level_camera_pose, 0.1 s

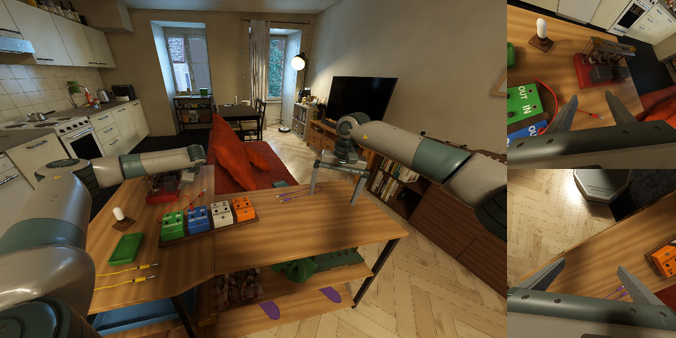R 285 393 487, -1 100 1, -91 -1 42, 128. L -357 468 704, -52 73 44, -5 -55 84, 67. Base. Head 25 30. Camera 642, 0 50 87, 100 0 0
R571598372499600501409499542128 L411617426448573544495445584067 B500500500 E500500

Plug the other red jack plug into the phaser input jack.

L412621429458582539469447579059
